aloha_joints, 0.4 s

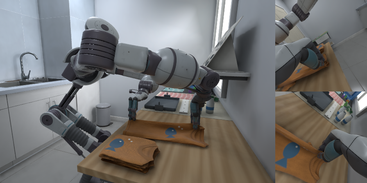R joints -32 112 57 94 118 -63 -58, 712 -440 54, -5 -21 -98, 28 94 -22, 0, tips 21 44 154, 30 63 155, 7 64 154. L joints 113 13 -95 117 78 -24 -4, 400 -343 53, -13 -45 -88, 25 85 -47, 0, tips 20 -48 153, 30 -62 155, 7 -63 154. Torso joints 289. Base. Camera 430 -1160 358, 0 98 -19, 100 1 1
[1.964, 0.226, -1.662, 2.042, 1.367, -0.413, -0.067, 0.00, 0.020, -0.048, 0.153, 0.030, -0.062, 0.155, 0.007, -0.063, 0.154, -0.565, 1.962, 1.003, 1.633, 2.065, -1.092, -1.012, 0.00, 0.021, 0.044, 0.154, 0.030, 0.063, 0.155, 0.007, 0.064, 0.154, 0.289, 0.000, 0.000, 0.000]

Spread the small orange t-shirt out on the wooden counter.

[1.937, 0.269, -1.680, 2.052, 1.399, -0.373, -0.143, 0.00, 0.026, -0.083, 0.137, 0.028, -0.038, 0.143, 0.007, -0.052, 0.148, -0.583, 1.995, 0.990, 1.640, 2.051, -1.057, -0.983, 0.00, 0.025, 0.080, 0.138, 0.028, 0.038, 0.143, 0.007, 0.053, 0.148, 0.289, 0.000, 0.000, 0.000]
